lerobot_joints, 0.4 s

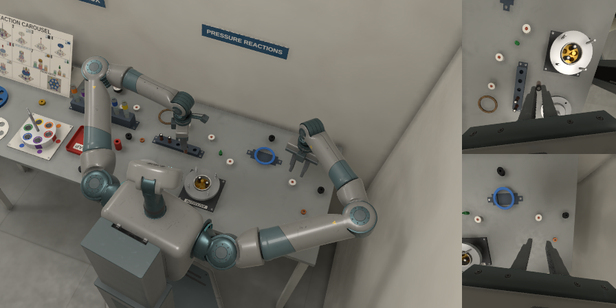R joints 120 55 -105 110 -71 94 -124, 538 -320 201, -1 0 -100, -4 -100 0, 36. L joints 111 37 -95 128 108 -87 26, 451 139 157, 1 1 -100, -89 -45 -1, 14. Torso joints 586. Base. Camera -421 -423 1623, 52 21 -83, 46 -89 6
{"right_j1.pos": 120.1, "right_j2.pos": 54.8, "right_j3.pos": -105.0, "right_j4.pos": 110.0, "right_j5.pos": -70.5, "right_j6.pos": 93.6, "right_j7.pos": -124.3, "right_grip.pos": 28, "left_j1.pos": 111.4, "left_j2.pos": 37.5, "left_j3.pos": -95.0, "left_j4.pos": 127.6, "left_j5.pos": 107.8, "left_j6.pos": -86.5, "left_j7.pos": 25.7, "left_grip.pos": 11, "t1.pos": 585.5, "forward.pos": 0.0, "left.pos": 0.0, "turn_left.pos": 0.0}

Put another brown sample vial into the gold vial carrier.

{"right_j1.pos": 120.1, "right_j2.pos": 54.8, "right_j3.pos": -105.0, "right_j4.pos": 110.0, "right_j5.pos": -70.5, "right_j6.pos": 93.6, "right_j7.pos": -124.3, "right_grip.pos": 28, "left_j1.pos": 115.1, "left_j2.pos": 24.1, "left_j3.pos": -93.3, "left_j4.pos": 132.4, "left_j5.pos": 111.9, "left_j6.pos": -80.2, "left_j7.pos": 56.2, "left_grip.pos": 7, "t1.pos": 585.4, "forward.pos": 0.0, "left.pos": 0.1, "turn_left.pos": 0.0}
